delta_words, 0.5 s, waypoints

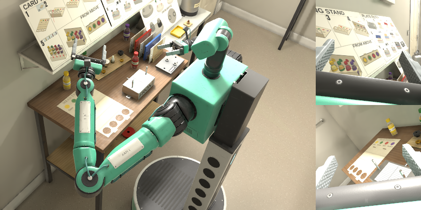R 193 1219 1543, -92 7 -38, -33 37 87, 110. L -158 980 1223, -2 -30 95, 97 24 10, 110. Base. Camera 1459, 10 73 68, 99 -13 0

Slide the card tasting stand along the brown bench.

R right 0 L right 31 down 161 away 5 tipnear 29 cw 21 tipleft 6 B500500500
